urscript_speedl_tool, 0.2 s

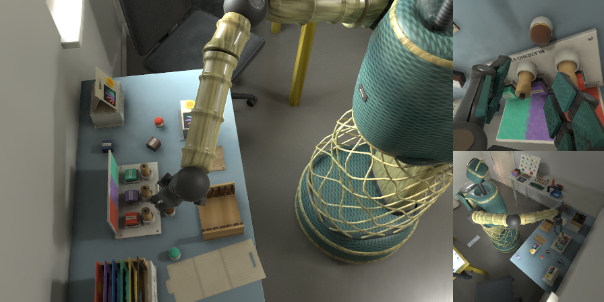R -188 1134 544, -43 86 29, -57 -1 -82, 51. Camera 1240, -1 85 52, 100 1 0

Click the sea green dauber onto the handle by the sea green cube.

speedl(in_tool([0.030, 0.015, -0.027, 0.20, 0.57, 0.39]), a=5)
rq_move(138)
